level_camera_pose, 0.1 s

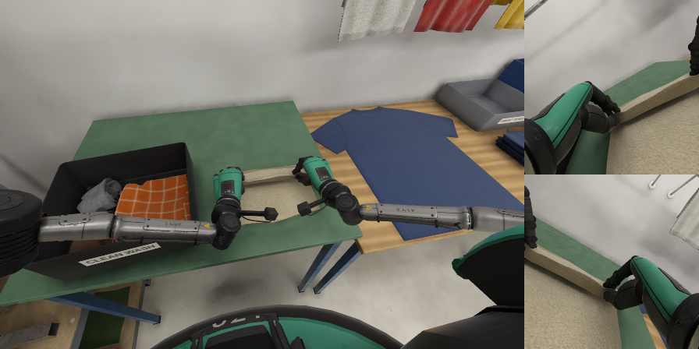R 116 507 430, -29 78 56, -16 -61 77, 4, tips 14 33 124, 24 50 125, 6 54 126, -11 43 56, -22 42 51. L -66 505 396, 6 77 63, 15 62 -77, 1, tips 15 -36 125, 24 -50 126, 5 -52 126, -11 -43 56, -22 -42 51. Base. Head -11 49. Camera 1411, 0 77 64, 100 -1 0
R529627357471578556484439577004t500500500i500500500m500500500r500500500l500500500 L483626349506577563515562423001t500500500i500500500m500500500r500500500l500500500 B500500500 E500500

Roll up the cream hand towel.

R529627357471578556484439577000t502518494i497490496m500491496 L484627348506577563515562423000t502481493i497510496m500509495
